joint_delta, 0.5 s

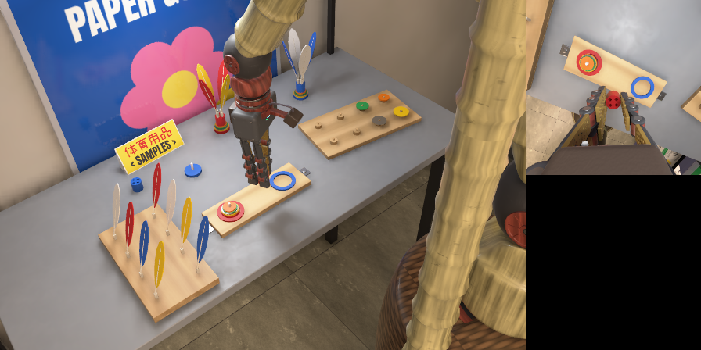R joints -26 13 37 97 -2 33 -17, 493 224 104, 0 -2 -100, 71 -71 1, 23. Torso joints 285. Base. Camera -275 441 873, 69 -20 -70, -34 -94 -7

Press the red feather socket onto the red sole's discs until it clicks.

R435553483438518520381490 B500500500
